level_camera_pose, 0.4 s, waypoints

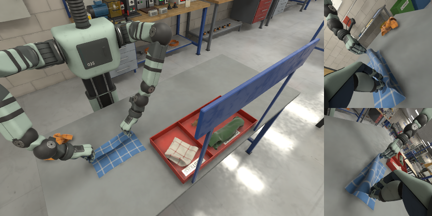R -338 686 356, -1 100 0, 86 1 51, 0, tips 14 30 106, 18 42 105, 4 42 107, -11 38 102. L -183 702 505, -1 100 0, 71 1 70, 0, tips 12 -38 104, 20 -46 107, 4 -33 103, -10 -38 102. Base. Camera 770, -1 72 69, 100 1 0
R416671339499600500586501551000t500500500i500500500m500500500r500500500 L454675376499600500571501570000t500500500i500500500m500500500r500500500 B500500500

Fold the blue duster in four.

R411671344499600500586501551000t503534483i498481490m500487493 L451677381499600500571501570000t504472485i496522490m500504498
